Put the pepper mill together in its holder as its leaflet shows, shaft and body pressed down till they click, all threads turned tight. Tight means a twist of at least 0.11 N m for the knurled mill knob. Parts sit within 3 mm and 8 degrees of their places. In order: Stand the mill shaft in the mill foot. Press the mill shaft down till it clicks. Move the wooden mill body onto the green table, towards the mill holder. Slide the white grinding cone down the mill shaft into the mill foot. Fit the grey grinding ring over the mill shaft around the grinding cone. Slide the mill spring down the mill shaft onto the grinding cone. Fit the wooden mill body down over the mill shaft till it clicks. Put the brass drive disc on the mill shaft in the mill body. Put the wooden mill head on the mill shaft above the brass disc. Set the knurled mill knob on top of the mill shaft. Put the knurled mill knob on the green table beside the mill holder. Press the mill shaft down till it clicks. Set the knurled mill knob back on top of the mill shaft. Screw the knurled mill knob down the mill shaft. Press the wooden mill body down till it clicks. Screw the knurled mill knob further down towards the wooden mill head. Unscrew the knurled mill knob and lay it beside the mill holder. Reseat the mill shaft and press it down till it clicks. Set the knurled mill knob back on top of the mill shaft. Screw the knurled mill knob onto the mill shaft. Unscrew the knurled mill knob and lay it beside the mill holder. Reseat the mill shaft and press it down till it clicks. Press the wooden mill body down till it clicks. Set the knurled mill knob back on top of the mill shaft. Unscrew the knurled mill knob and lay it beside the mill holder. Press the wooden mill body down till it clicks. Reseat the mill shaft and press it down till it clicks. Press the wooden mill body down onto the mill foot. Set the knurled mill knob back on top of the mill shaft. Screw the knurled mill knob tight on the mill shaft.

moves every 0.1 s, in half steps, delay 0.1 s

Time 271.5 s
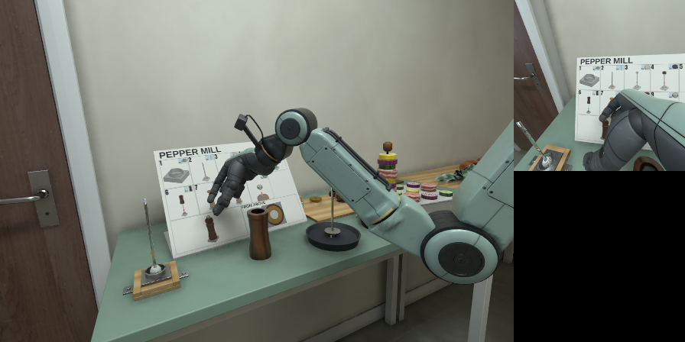C511 R474544394441578481469499595043t520514649i520600650m508553589r487548579e580557348

R579460556497504505500t500499500i500499500
R580460553500506506500t500503500i500495500m500500498r500500499
R581462552500506506500t500499500i500498500m500500501r500500501
R581464552498506504500t500504500i500495500
R581466555497508503500t500501500m500500501r500500501
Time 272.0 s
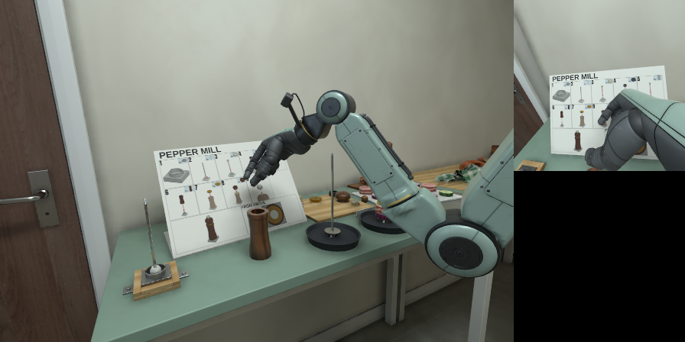C511 R499532411434574483475499597033t519520649i520591650m508552590r487548580e590559356

R582468553497508503500t500506499i500494499m500500498r500501498
R584472555500506503500t500502500i500499500m499500500r499500500
R585476553500506503500t500502500i500497500
R587480552500508500500t500499500i500502500m500500501r500500501
R587484555499508498500
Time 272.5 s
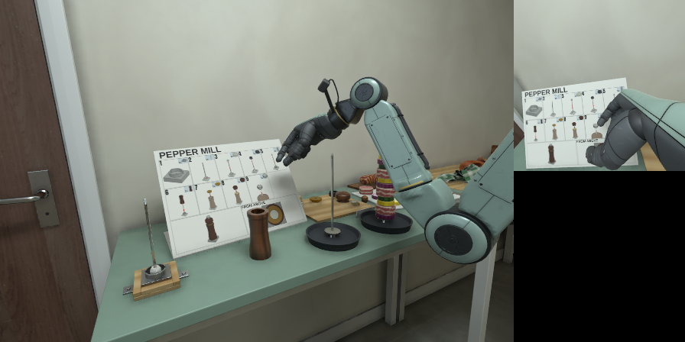C511 R523525426431572488482500598027t519524649i520588650m508552589r486548580e597559364

R587490555499508498500
R587494552500508497500
R588496551500510497500
R588500551500510497500
R587504552499508496500
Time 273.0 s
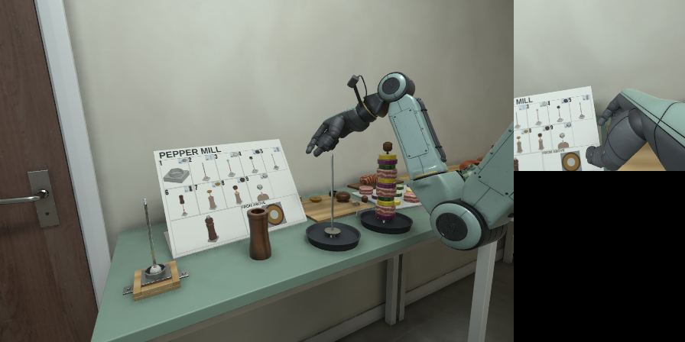C511 R547523441432573493490500599029t519523648i520589650m508552589r487549580e607557372

R587506552500508494500
R586512555502508493500
R582518559502506493500
R575524563502502493500
R567534566501498492500
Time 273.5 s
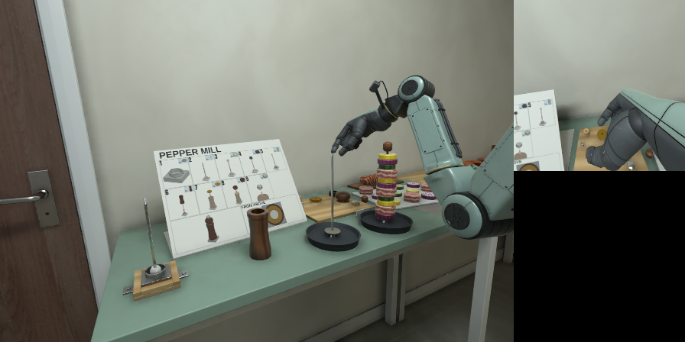C511 R569527455435576497495500600029t519523648i520589650m508552589r487549580e615556377

R558542571502496490500
R551548575502492490500
R541554576502488490500
R529560577504486489500
R518564577505482488500
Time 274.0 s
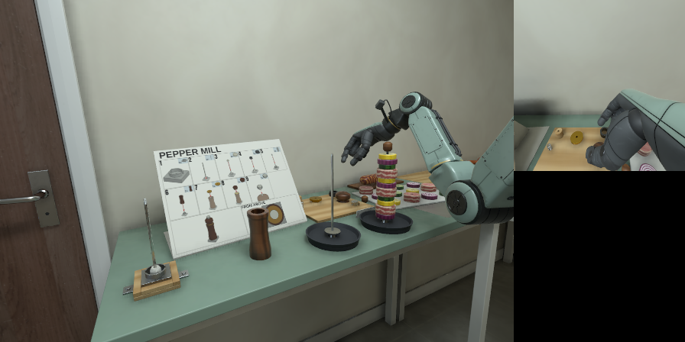C511 R584542478443582491484500599029t519523648i520589650m508552589r487549580e623550386

R508566574505480488500
R502568570504480489500
R496564564504480489500
R491558557505482490500
R491548547505484493500
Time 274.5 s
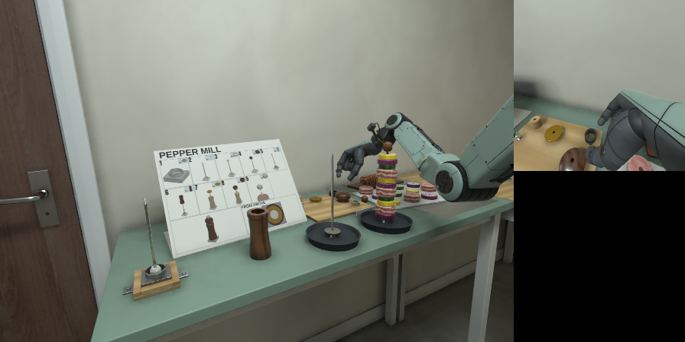C511 R585560496454587482464500593029t519523648i520589650m508552589r487549580e624540399

R490538535505488493500
R492526525503492495500
R495516515502496496500
R495506507
hold
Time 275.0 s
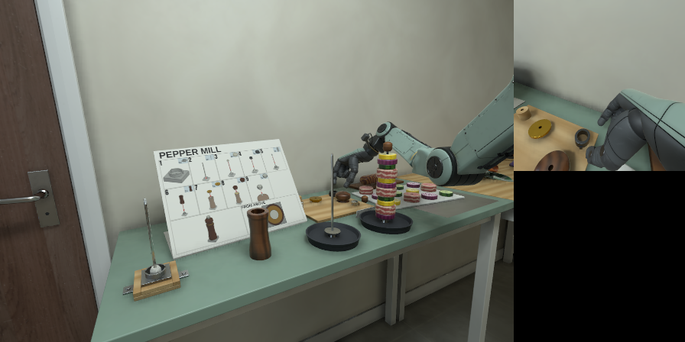C511 R584567503459589480457500590029t519523648i520589650m508552589r487549580e623535404

R499500498
hold
hold
R485506492500506503500
R471514485498512504500
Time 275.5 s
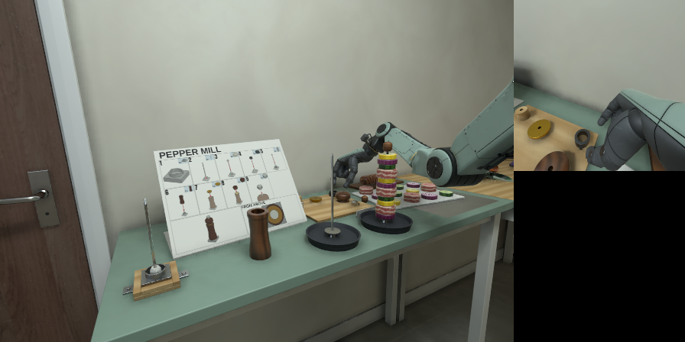C511 R583567502458589481459500591029t519523648i520589650m508552589r487549580e622536403

R467524483498512504500
R471526485500510503500
R485528492500508503500
R495522497
R499512498500500500500
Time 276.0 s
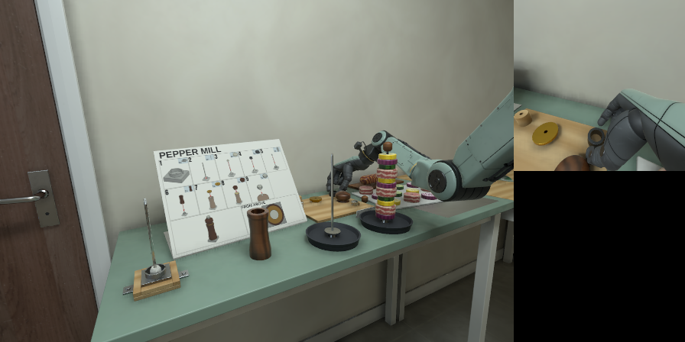C511 R577574499454587484467500594029t519523648i520589650m508552589r487549580e620542397

hold
R500500500
hold
Rt500501500
Rt500505500i500496500
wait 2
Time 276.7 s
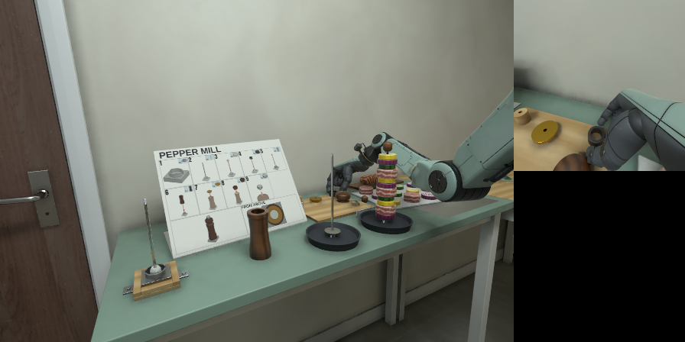C511 R577574499454587484467500594025t520526648i520588650m508552589r487549580e620542397

Rt500503500i500496500
Rt500503500
Ri500496500
Rt500503500i500496500
Rt500499500i500499500
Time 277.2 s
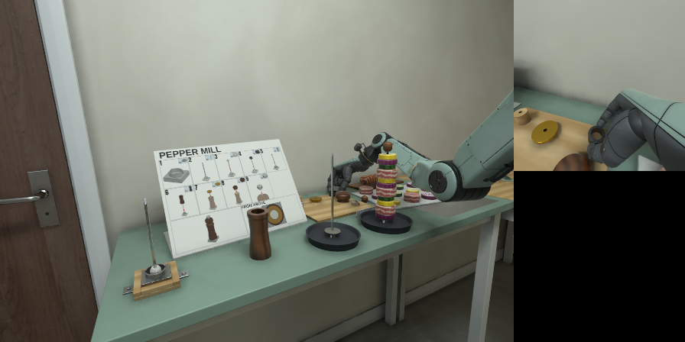C511 R577574499454587484467500594020t520529648i520583650m508552589r487549580e620542397

Rt500503500i500498500r500500499
Rt500505499i500496499m500500496r500500496
hold
R500498500t500506499i501494499m500500496r500500496
R500482500i501494499m500500496r500500497
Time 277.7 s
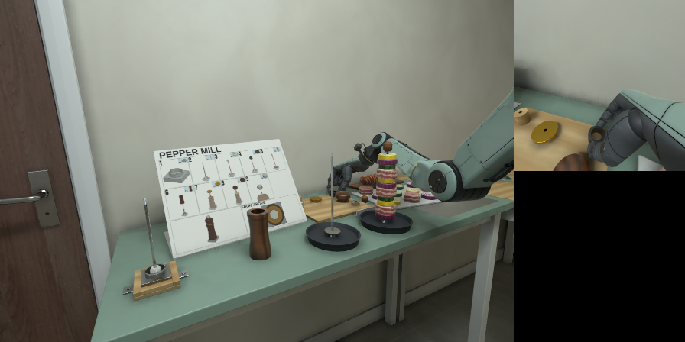C511 R577574499454587484467500594018t520531648i520582650m508552586r487549576e620542397

R500462500t500506499m500500496r500500497
R500444503500498500500t500505499m500500496r500500497
R498432504498494501500t501506499m500500496r500501497
R498414510498488501500t501507499i501493499m500500496r500501497
R498396513498484504500t501509498i501492498r500501497
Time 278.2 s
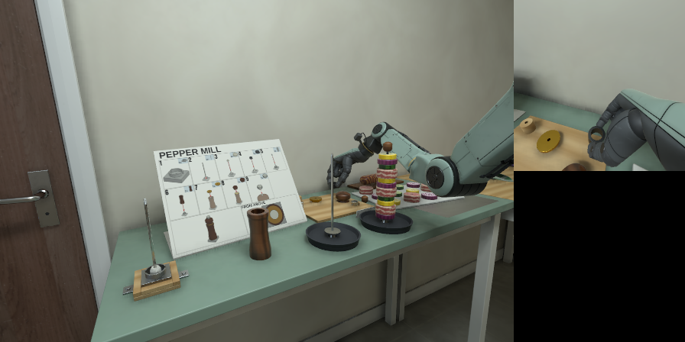C511 R577563499454587483465500594017t519531648i520581650m508553580r487549572e620539400

R499378514498482504500t501510498i501491498m500501497
R497368515497480503500t501511498i501489498r500501498
R490364513497478503500t501512497i501488497
R481368508498476504500r500502499
R459376495498476504500
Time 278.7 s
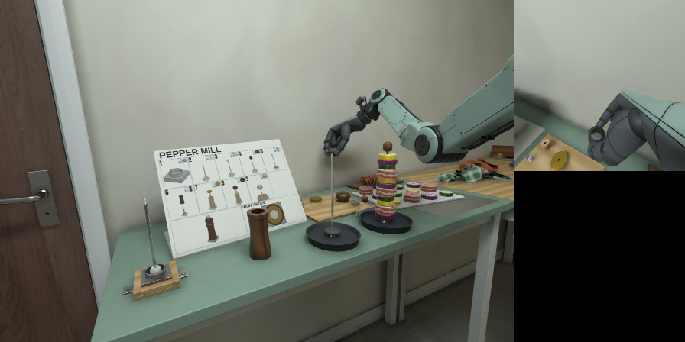C511 R576529503456586473449500586017t520531648i520581650m508554576r487551568e621519416

R436386481498476504500
R413406469498476501500
R397426459500476500500
R386446450500478500500
R382462445500480500500
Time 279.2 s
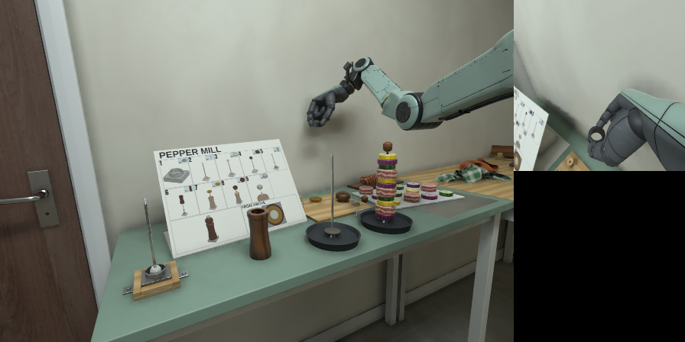C511 R557501496462584463430500571017t519531648i520581650m508554576r487552568e611498425

R380476442501482502500
R380484440501482502500
R380490437502482499500
R383494434502484499500
R385498430503484500500
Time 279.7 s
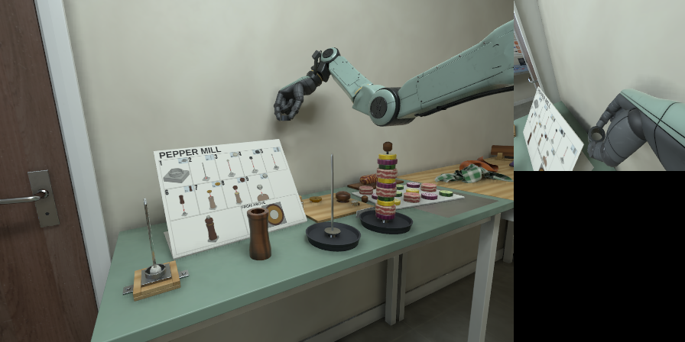C511 R520494478471585457417500556017t519531648i520581650m508554576r487552568e587495421

R388500425503484500500
R393500418500484500500
R398504411500482500500
R402508407503482500500
R406508402503484500500
